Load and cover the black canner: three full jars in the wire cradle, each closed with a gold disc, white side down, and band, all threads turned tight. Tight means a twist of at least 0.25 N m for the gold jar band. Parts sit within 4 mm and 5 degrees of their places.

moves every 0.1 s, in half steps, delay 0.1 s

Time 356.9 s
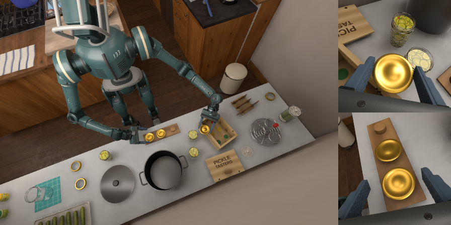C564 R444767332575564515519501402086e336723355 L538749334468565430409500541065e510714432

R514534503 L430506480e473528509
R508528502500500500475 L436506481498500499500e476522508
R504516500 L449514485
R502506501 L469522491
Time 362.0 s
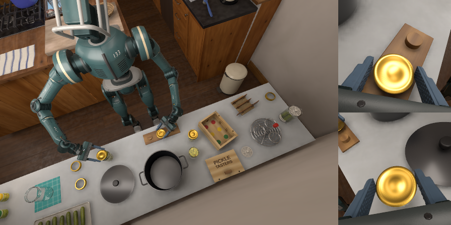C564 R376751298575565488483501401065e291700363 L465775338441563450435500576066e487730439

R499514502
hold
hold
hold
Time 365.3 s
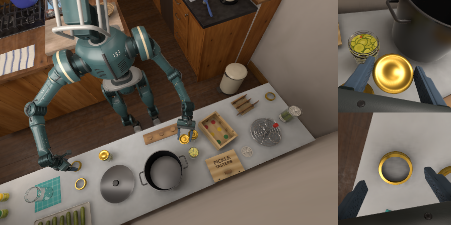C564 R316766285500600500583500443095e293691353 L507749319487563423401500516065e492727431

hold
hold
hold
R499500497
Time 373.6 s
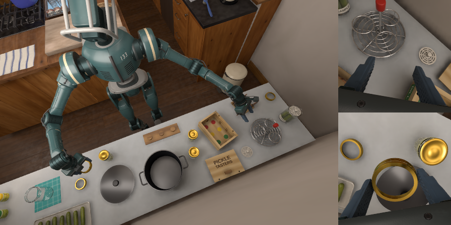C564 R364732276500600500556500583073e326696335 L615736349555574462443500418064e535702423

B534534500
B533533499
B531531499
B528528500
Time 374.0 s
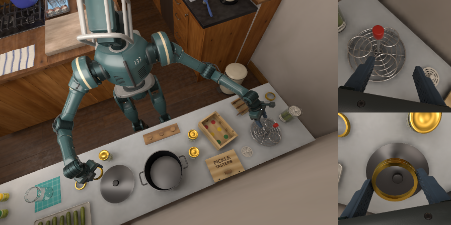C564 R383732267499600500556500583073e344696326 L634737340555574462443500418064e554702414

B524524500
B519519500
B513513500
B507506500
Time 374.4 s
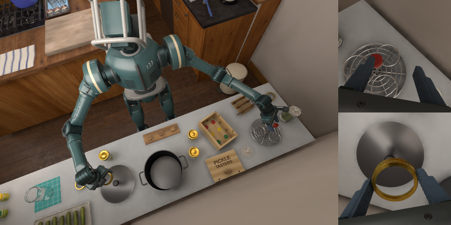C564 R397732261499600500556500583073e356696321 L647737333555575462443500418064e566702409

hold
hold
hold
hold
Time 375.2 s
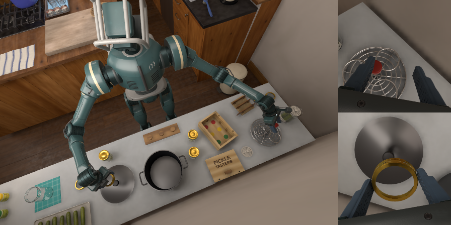C564 R397732260500600500556500583073e356696320 L647736333555574462443500418064e566702409

L489506539
L488506546
L489504539
L493502523
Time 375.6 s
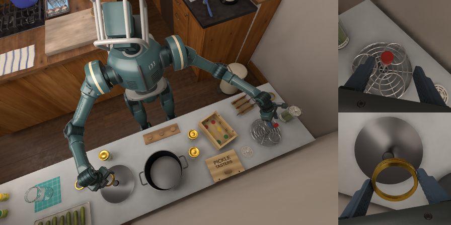C564 R397732260500600500556500583073e356696320 L645737342555574461443500418064e565704419

hold
hold
hold
L514518494500498500500
L529536488
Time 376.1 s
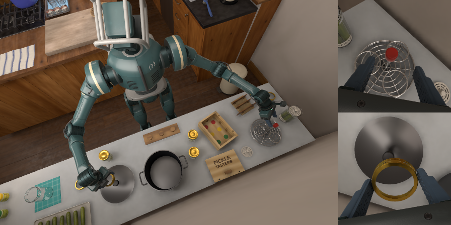C564 R397732260500600500556500583073e356696320 L645738343555574462443500418064e565704419

L534542486
L532538485
L525532486
L518524487
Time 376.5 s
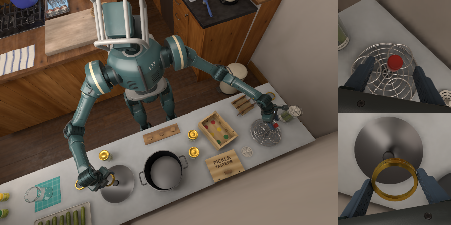C564 R397732260500600500556500583073e356696320 L652747340555574462443500418064e566703409

L511512492
hold
hold
L499500502500498500460
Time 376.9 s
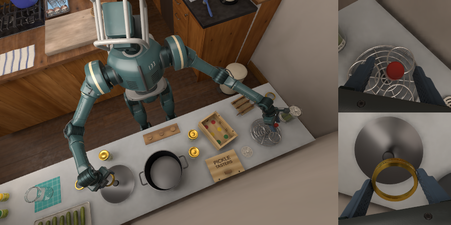C564 R397732260500600500556500583073e356696320 L654749339555574462443500418064e566703407

L500502500500498500460
L503502499500500500460
L503500499500500500460
L500500500500500500500
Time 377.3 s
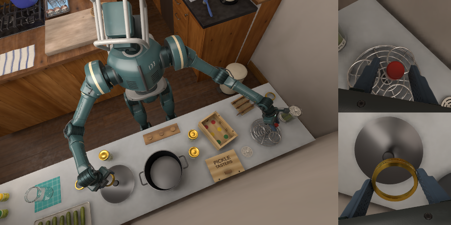C564 R397732260500600500556500583073e356696320 L654749339555574462444500417040e566702406

hold
hold
hold
hold
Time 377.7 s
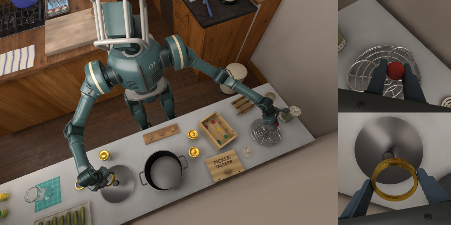C564 R397732260500600500556500583073e356696320 L654749339555574462444500417025e566702406

hold
L500478500
L497452501500502500500
L495424497500506500500
L488406496500510500500e513482518
L485396495498512499500
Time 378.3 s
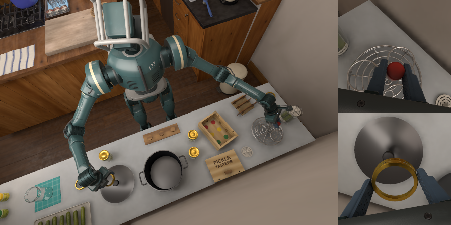C564 R397732260500600500556500583073e356696320 L653738338554575461441500419025e568699410

L481394493498514499500
L471396487501520498500
L454404481501526498500
L430428473500530500500
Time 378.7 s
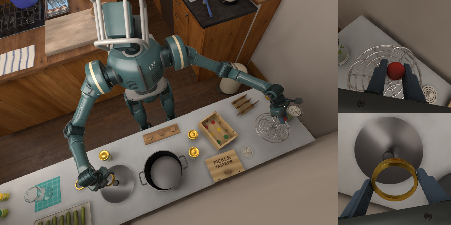C564 R397732260500600500556500583073e356696320 L648715336548575454431500427025e571693414

L412450466500534500500e500502513
L403474462500538500500e493514510
L397490459500538500500
L396498458500538500500
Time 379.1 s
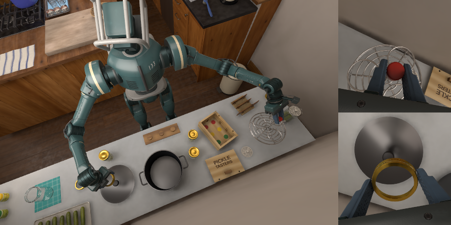C564 R397732260500600500556500583073e356696320 L628705328535575443415500448025e571695416

L395500460500538500500
L393498459497538501500
L392498461497538501500e489520486
L394498462500538500500
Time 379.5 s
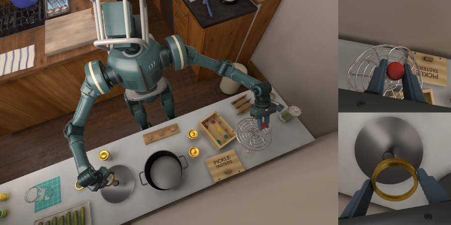C564 R397732260500600500556500583073e356696320 L605705318517574435403500474025e569698415

L396496462500538500500
L396496462500538500500
L396496462500538500500
L396496462500538500500e485514459
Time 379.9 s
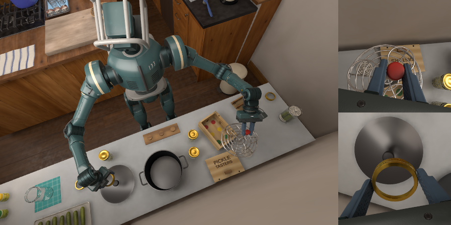C564 R397732260500600500556500583073e356696320 L582704310498575434400500503025e568700409

L395496464499536502500
L395496464499536502500
L397496465498538499500
L397496465498538499500
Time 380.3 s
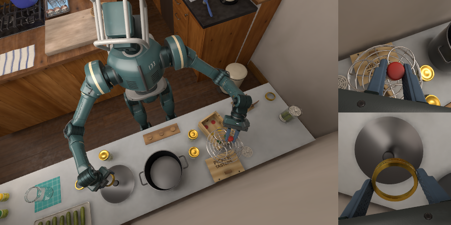C564 R397732260500600500556500583073e356696320 L558704301479575437405500531025e564702398

L397496468500536500500e474506442
L396494467500536500500e469506437
L396494467499538502500e467500436
L398496466499538502500e465496437
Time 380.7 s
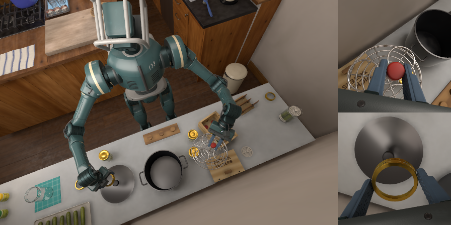C564 R397733260500600500556500583073e356696320 L535703294462575445418500557025e558703385

L397496468500536500500e461492435
L399496469500536500500e459490436
L399494469500538500500
L399494469500538500500
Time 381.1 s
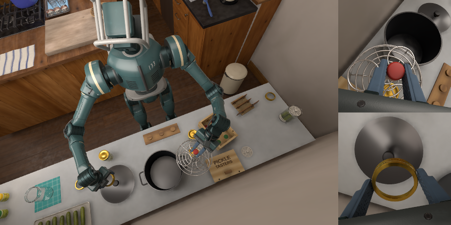C564 R397732260500600500556500583073e356696320 L509703285446575461441499581025e548700370

L400494467497536501500
L404496469497534501500
L411496472500532500500
L429496477500526500500
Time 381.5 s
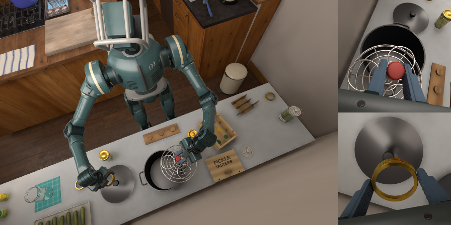C564 R397732260500600500556500583073e356696320 L490702279438574475462500592025e536694357

L449496485500518500500e459484470
L476498494500510500500
L494498499
hold
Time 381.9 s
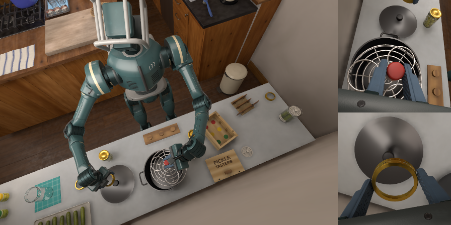C564 R397733260500600500556500583073e356696320 L481702276436575483474500596025e531691353

hold
L484502492500498500500
L468506484
L460510482501498498500
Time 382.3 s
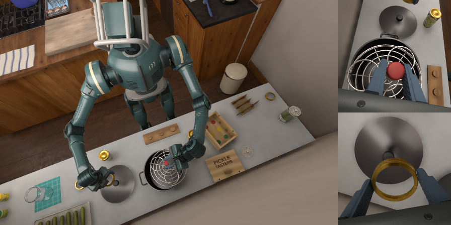C564 R397732260500600500556500583073e356696320 L479702275436574482473500596025e529691351

L465518484
L479532492
L495548497502500501500
L500562500
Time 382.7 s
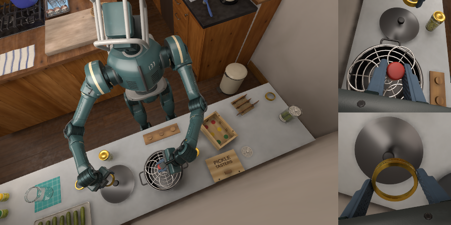C564 R397732260500600500556500583073e356696320 L472708272436575482472499596025e525692351

L500572500
L500574500
L500574500
L500572500
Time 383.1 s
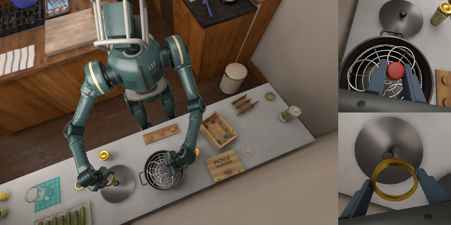C564 R397732260500600500556500583073e356696320 L473725272436575482472499596025e524699354

L500568500e484524510
L500560500
L500554500
L501546498
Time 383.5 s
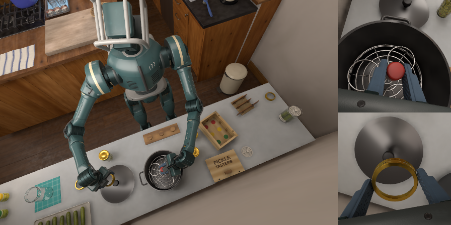C564 R397732260500600500556500583073e356696320 L473739272436575483472499596025e521703355

L500538500
L500530500
L500524500500500500529
L500512500
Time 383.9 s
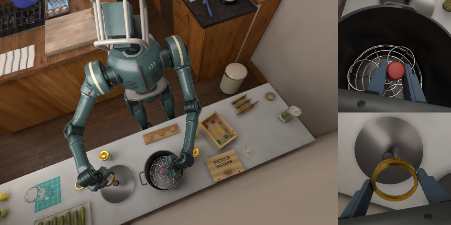C564 R397732260500600500556500583073e356696320 L472748272436575483472499596026e519704356

L502506501
hold
hold
hold
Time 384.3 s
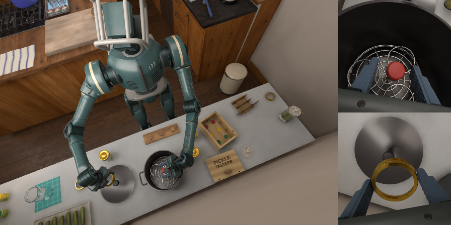C564 R397732260500600500556500583073e356696320 L473749272436575483472499596054e519704356

R515500505500492500500 L512480504
R530500511500482500500 L523460507
R547500517500474500500 L531444509500498500500
R556500522500468500500 L535438511499496502540
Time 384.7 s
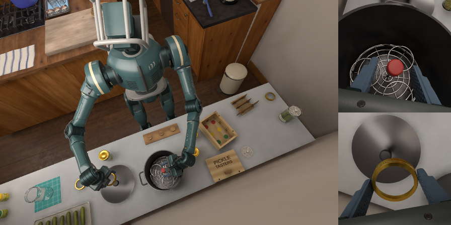C564 R401732262500600500548500588073e358697319 L476743273437575482472499596054e524704357

R562500525500466500500 L543442517498486504540
R563500526500464500500 L551456524498474504540e548528547
R563500526500464500500 L561478531495468504538
R564500524501464498500 L566494534495466506500
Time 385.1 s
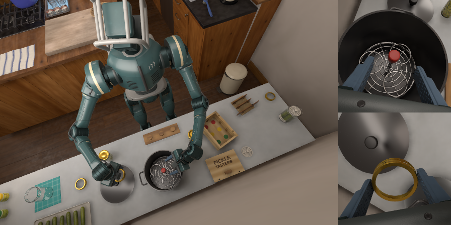C564 R415733268499600499523501597073e364698317 L486732277438573472459500591076e535709367

R564502524501464498500e526494484 L569502535495466506500
R564500524500466500500e525488481 L569502535495466506500
R563500526500466500500e530488481 L569502535497466505500
R563500526500464500500e530486481 L569504535497466505500
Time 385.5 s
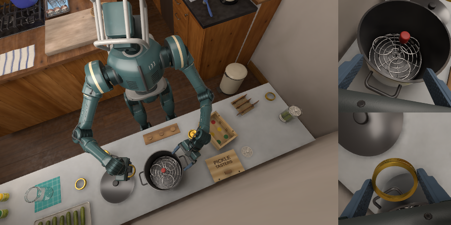C564 R429733273500600500496500600073e371697313 L502732285446569453436502577101e544716384

R562500523500464500500e533488483 L572504535495464506500
R562500523501464498500e536486482 L572504535495464506500
R564502524501464498500e536482482 L569504533495468504500
R563502526500464500500 L562510532495470504500
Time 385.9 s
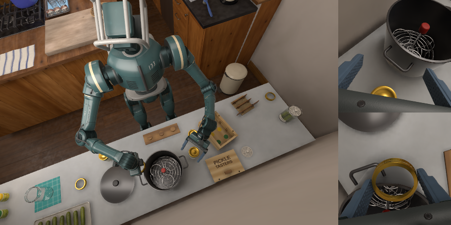C564 R444733279500600500468500595073e379693309 L518732293458565437417501556101e550719401

R562500525500464500500 L546518524498476504500
R562500523500464500500 L529524513498484504500
R561502522500466500500 L513516505499492502500
R556500522498468499500
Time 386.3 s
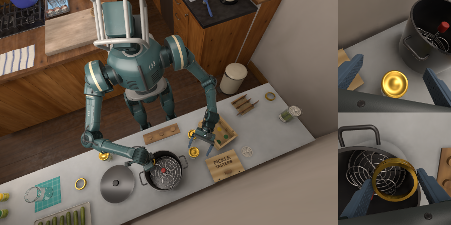C564 R458733284500600500443500583073e390693307 L527736298467563430410500543101e550720409

R545500518499476497500
R532500512501476498500
R515500505500450500500
R505500503500420500500
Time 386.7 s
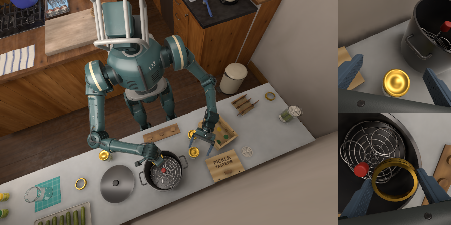C564 R467733288500600499421501562073e395691307 L527736298467563430409500542101e550720409

R500500500500406500500
R498500499500404500500
R498500499502402501500
R500500500502402501500
